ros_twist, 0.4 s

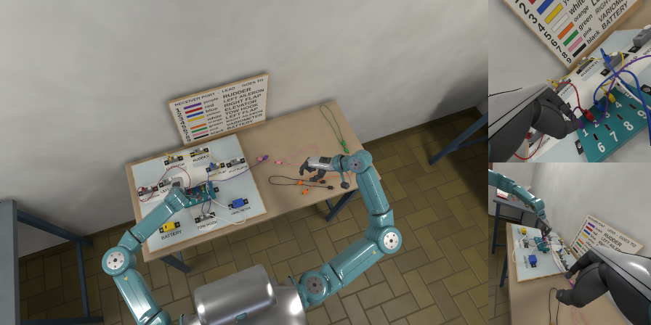R 471 -391 242, -3 31 -95, 75 63 18, 15, tips 15 25 125, 15 68 126, 7 43 74. L 639 102 68, 1 -1 -100, -100 -2 -1, 0, tips 16 -39 123, 16 -55 125, 6 -44 64. Base. Camera 97 -28 1356, 41 -12 -90, -32 -95 -2

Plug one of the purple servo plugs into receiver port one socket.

right_twist: {linear: {x: 0.000, y: 0.000, z: 0.000}, angular: {x: 0.00, y: 0.00, z: 0.00}}
right_gripper: {position: 0.015}
right_thumb: {thumb_x: 0.000, thumb_y: 0.000, thumb_z: 0.000}
right_index: {index_x: 0.000, index_y: 0.000, index_z: 0.000}
right_middle: {middle_x: 0.000, middle_y: 0.000, middle_z: 0.000}
left_twist: {linear: {x: 0.001, y: 0.001, z: 0.010}, angular: {x: 0.00, y: 0.00, z: 0.00}}
left_gripper: {position: 0.001}
left_thumb: {thumb_x: 0.000, thumb_y: 0.010, thumb_z: 0.003}
left_index: {index_x: -0.001, index_y: -0.012, index_z: 0.005}
left_middle: {middle_x: 0.000, middle_y: -0.001, middle_z: 0.004}
cmd_vel: {linear: {x: 0.000, y: 0.000}, angular: {z: 0.000}}
